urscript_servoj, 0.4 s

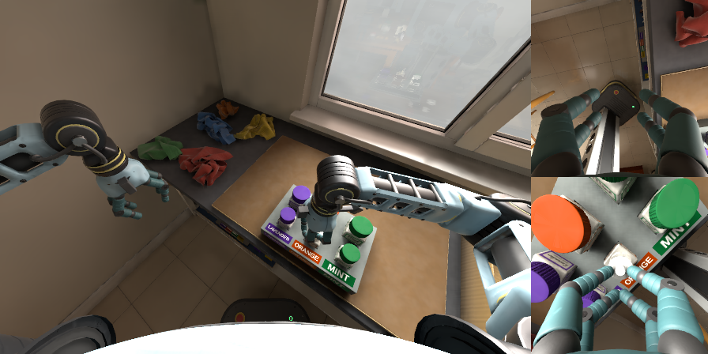R joints 61 48 -71 135 -106 101 79, 322 -126 112, 0 0 -100, -100 -7 0, 16, tips 19 -15 131, 19 18 131, -19 6 130, -19 -6 130. L joints 81 81 -73 129 -86 97 1, 364 296 193, 0 0 -100, 68 -73 1, 51, tips 19 34 131, 19 -34 131, -19 -34 131, -19 34 131. Torso joints 636. Base. Head 0 51. Camera 129 1 581, 63 0 -78, 0 -100 0
servoj([1.0677, 0.8327, -1.2460, 2.3565, -1.8539, 1.7578, 1.3751]) # right
rq_move(218) # right
set_thumb([0.019, -0.015, 0.131]) # right
set_index([0.019, 0.018, 0.131]) # right
set_middle([-0.019, 0.006, 0.130]) # right
set_ring([-0.019, -0.006, 0.130]) # right
servoj([1.4209, 1.4166, -1.2725, 2.2592, -1.4961, 1.6946, 0.0199]) # left
rq_move(138) # left
set_thumb([0.019, 0.034, 0.131]) # left
set_index([0.019, -0.034, 0.131]) # left
set_middle([-0.019, -0.034, 0.131]) # left
set_ring([-0.019, 0.034, 0.131]) # left
set_torso([0.636])
set_base([0.000, 0.000, 0.0000])
set_head([-0.0026, 0.8878])

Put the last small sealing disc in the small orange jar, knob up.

servoj([1.0477, 0.8336, -1.2714, 2.3502, -1.8948, 1.7413, 1.3696]) # right
rq_move(251) # right
set_thumb([0.019, -0.009, 0.129]) # right
set_index([0.019, 0.008, 0.128]) # right
set_middle([-0.019, -0.001, 0.126]) # right
set_ring([-0.019, 0.001, 0.127]) # right
rq_move(137) # left
set_thumb([0.019, 0.033, 0.131]) # left
set_base([0.000, 0.000, 0.0005])
